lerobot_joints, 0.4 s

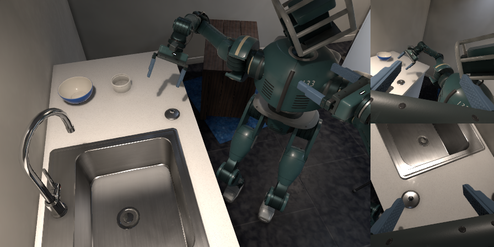R joints 94 121 -59 137 -80 79 -17, 293 -432 1092, 62 -4 -78, 45 -80 39, 110. L joints 85 29 -24 88 -35 83 -23, 342 91 1368, -44 -90 -7, -90 44 3, 110. Torso joints 347. Camera 986 100 1835, -55 -35 -76, -53 85 0
{"right_j1.pos": 93.9, "right_j2.pos": 121.0, "right_j3.pos": -58.6, "right_j4.pos": 136.9, "right_j5.pos": -79.7, "right_j6.pos": 78.7, "right_j7.pos": -16.7, "right_grip.pos": 100, "left_j1.pos": 85.3, "left_j2.pos": 28.9, "left_j3.pos": -24.2, "left_j4.pos": 88.3, "left_j5.pos": -35.0, "left_j6.pos": 83.3, "left_j7.pos": -23.4, "left_grip.pos": 100, "t1.pos": 346.8}

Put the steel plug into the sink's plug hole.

{"right_j1.pos": 105.8, "right_j2.pos": 127.6, "right_j3.pos": -77.1, "right_j4.pos": 136.3, "right_j5.pos": -77.1, "right_j6.pos": 76.7, "right_j7.pos": -22.3, "right_grip.pos": 100, "left_j1.pos": 85.2, "left_j2.pos": 28.8, "left_j3.pos": -24.2, "left_j4.pos": 88.3, "left_j5.pos": -35.0, "left_j6.pos": 83.2, "left_j7.pos": -23.4, "left_grip.pos": 100, "t1.pos": 347.3}
